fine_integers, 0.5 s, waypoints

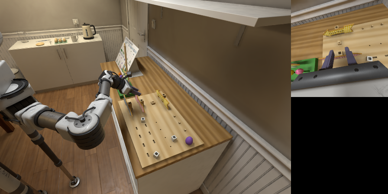R 775 96 979, 77 3 -64, 3 -100 0, 35. Base. Camera 561 -578 1498, 29 73 -62, 93 -37 1
77476,9593,97890,-28302,-434,-13278,3515,0,0,0

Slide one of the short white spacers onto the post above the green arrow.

81805,-9107,92994,-28154,-738,-13333,3594,-1,3,-1
